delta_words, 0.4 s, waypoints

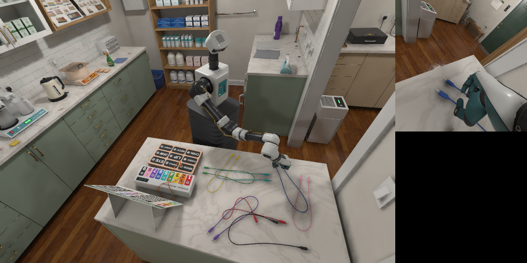R 410 981 693, 0 100 0, 99 0 16, 6, tips 18 32 106, 18 62 108, 6 44 74, -10 40 66, -21 39 60. Base. Camera 1898, -6 68 73, 100 9 0

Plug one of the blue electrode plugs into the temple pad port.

R left 8 down 26 away 18 cw 2 open 1i500500500m500500500r500500500l500500500 B500500500
